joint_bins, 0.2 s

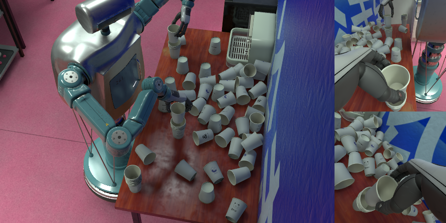R joints 80 22 -85 124 -137 79 -119, 387 33 197, 0 0 -100, 75 66 0, 59, tips 16 10 124, 21 83 126, 4 84 125. L joints -31 127 -72 98 32 78 40, 98 492 188, -41 -40 -82, -75 66 5, 57, tips 15 -9 125, 21 -81 126, 4 -80 126. Torso joints 298. Base. Camera 977 -943 1614, -34 52 -78, 85 52 -3

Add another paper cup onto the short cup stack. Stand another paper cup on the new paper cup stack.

125 128 125 127 124 125 128 147 128 128 128 128 128 128 128 128 128 127 124 131 125 128 126 129 112 128 128 128 128 128 128 128 128 128 128 128 128 128
